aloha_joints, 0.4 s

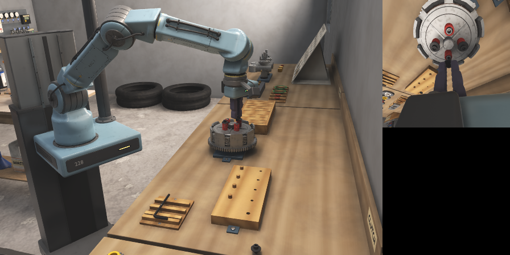R joints -8 50 39 67 -55 87 -160, 622 280 127, -1 0 -100, 2 100 0, 9. Torso joints 482. Base. Camera 1306 -438 460, -73 59 -35, 64 77 -5
[-0.134, 0.872, 0.681, 1.164, -0.961, 1.524, -2.789, 0.12, 0.482, 0.000, 0.000, 0.000]

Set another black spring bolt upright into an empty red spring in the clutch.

[-0.133, 0.872, 0.680, 1.169, -0.961, 1.515, -2.785, 0.00, 0.482, 0.000, 0.000, 0.000]
